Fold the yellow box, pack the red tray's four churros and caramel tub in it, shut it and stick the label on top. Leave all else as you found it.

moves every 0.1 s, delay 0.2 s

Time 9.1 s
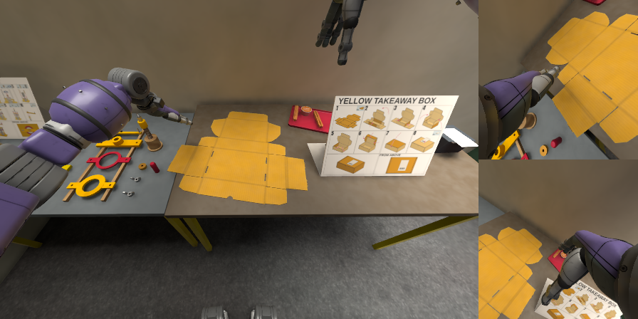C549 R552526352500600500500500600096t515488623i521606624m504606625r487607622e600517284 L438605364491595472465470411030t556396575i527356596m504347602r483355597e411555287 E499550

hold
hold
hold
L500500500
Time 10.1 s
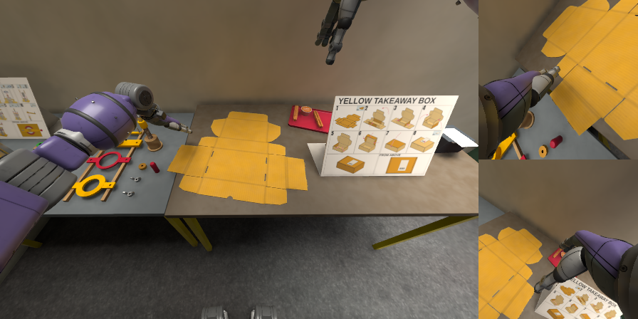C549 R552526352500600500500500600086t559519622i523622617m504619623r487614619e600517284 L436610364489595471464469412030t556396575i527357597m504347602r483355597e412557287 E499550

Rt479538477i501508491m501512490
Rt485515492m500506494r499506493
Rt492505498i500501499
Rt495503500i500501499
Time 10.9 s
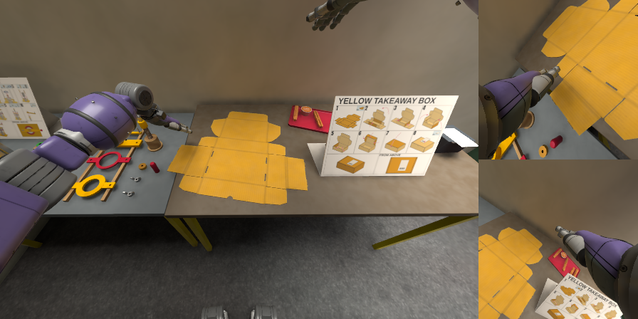C549 R551527352498600500500500600029t556603575i526642599m504653602r482644597e600518284 L436610364489595471464469412030t556396575i527357597m504347602r483355597e412557287 E499550

R475512496494502518500t501500500i500501499e503506498
R470513494492503523500i500501499e503507498
R465514493489505527500e504512498
R461511490486506532500i501501498e504513498
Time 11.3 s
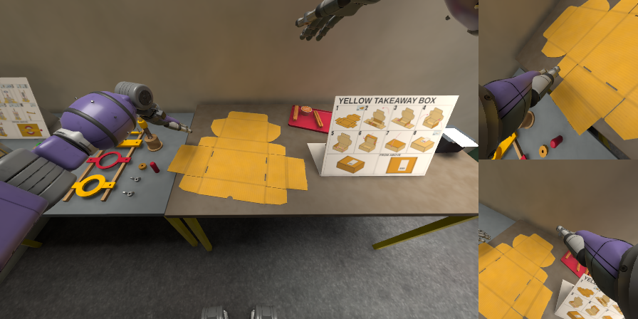C549 R540531350475597493501507600028t556604575i526641601m504654602r482644597e601521284 L436610365489595471464469412030t556396575i527357597m504347602r483355597e412557287 E499550

R461507488482508535500t499500500i501502497e505513497
R460501487477511538500e505513496
R463497488471514540500e505515495
R467491491465516543500i500501499e506516494
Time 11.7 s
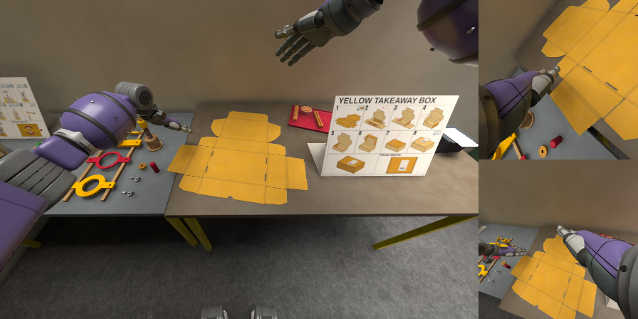C549 R522534345432570479503532595029t556604575i527642598m504654602r483644597e602526282 L436609364489595471464469412030t556396575i527357597m504347602r483355597e411556286 E499550

R474488496459518545500e507517493
R483486503453521546500e507519492
R493485512447522546500e506519491
R504492522441523547500e506517491
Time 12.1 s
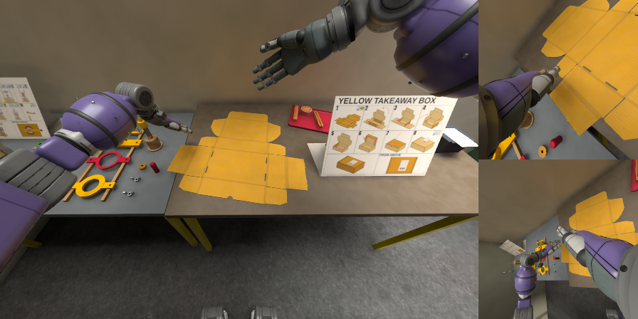C549 R507527342402501481488574566030t555604575i527644597m504654602r483644597e605533280 L436610364489595471464469412030t556396575i527357597m504347602r483355597e411556286 E499550

R515503531437524547500e507517489
R525517536435524546500e507517489
R534533538433525547500e507516488
R539551535432526547500
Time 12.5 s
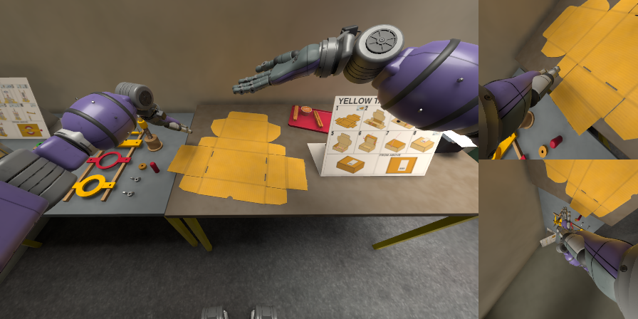C549 R512524356429445543440580502030t556604575i527644597m504654602r482644597e608540275 L437610364489595471464469412030t556396575i527357597m504347602r483355597e412557287 E499550

R542564529433528546500
R542578519433530546500
R538581506438532544500e502512491
R535582496441536541500e501510494
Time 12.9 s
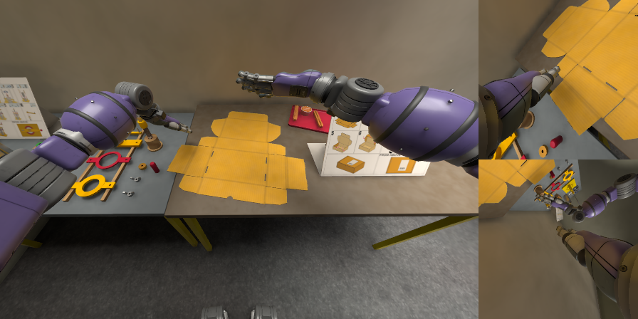C549 R531549371488493599401508489030t556604575i527644597m504654602r483644597e610547270 L436610364489595471464469412030t556396575i527357597m504347602r483355597e411557287 E499550

R528574487447537536500e499508498
R518563479454536531500e496508501
R511549476460534526500e494506504
R506538475465532520500e493505507
